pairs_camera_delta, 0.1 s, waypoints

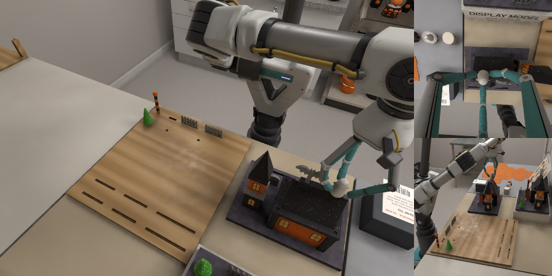R 277 98 505, -2 71 71, -59 -58 56, 33, tips 0 -23 199, 20 11 199, -20 11 199. Base. Camera 651, 1 -68 -74

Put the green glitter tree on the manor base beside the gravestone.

position x=+0 y=-14 z=-16 thumb thumb_x=+0 thumb_y=+1 thumb_z=+0 index index_x=+0 index_y=+0 index_z=+0 middle middle_x=+1 middle_y=+0 middle_z=+0 | base forward=+0 left=+0 turn_left=+0.0
